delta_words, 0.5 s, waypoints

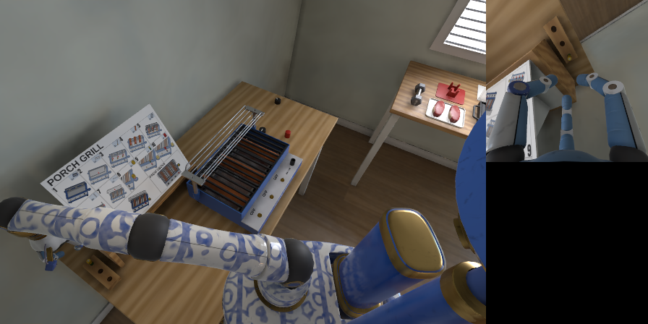R -501 795 311, -5 99 10, -100 -5 6, 36, tips 0 -26 147, 23 13 147, -23 13 147. Base. Camera 1020, 2 77 63, 100 -3 0

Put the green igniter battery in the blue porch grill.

R left 5 down 129 away 3 tipaway 2 ccw 2 tipleft 1 close 1i500500500m500500500 B500500500
